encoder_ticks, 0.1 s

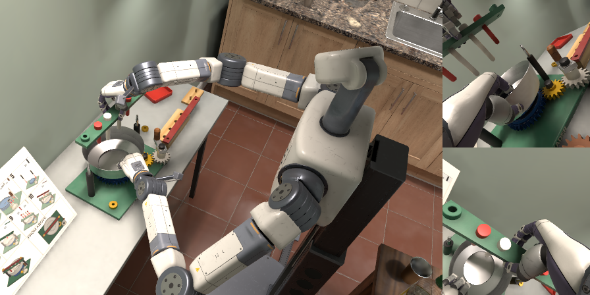R joints 82 4 -71 70 40 -88 62, 679 47 307, 3 -1 -100, 100 -6 3, 35, tips 16 21 125, 24 71 125, 7 71 125, -10 43 56, -22 42 51. L joints 38 42 -61 102 26 -26 30, 586 78 113, 36 -29 -89, -69 55 -46, 0, tips 16 -42 123, 20 -56 125, 3 -51 125, -12 -50 121, -28 -54 109. Torso joints 766. Base. Camera 154 828 1227, 14 -66 -74, -91 -38 17
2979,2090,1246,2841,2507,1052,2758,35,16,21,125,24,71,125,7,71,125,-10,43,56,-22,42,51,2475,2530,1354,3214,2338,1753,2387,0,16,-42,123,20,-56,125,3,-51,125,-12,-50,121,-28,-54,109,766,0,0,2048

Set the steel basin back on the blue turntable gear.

2980,2091,1247,2846,2508,1048,2759,20,21,65,106,21,48,117,6,51,116,-11,43,56,-21,41,51,2463,2527,1360,3209,2322,1763,2388,0,14,-81,97,19,-29,111,5,-39,118,-12,-47,120,-27,-52,109,766,0,0,2048
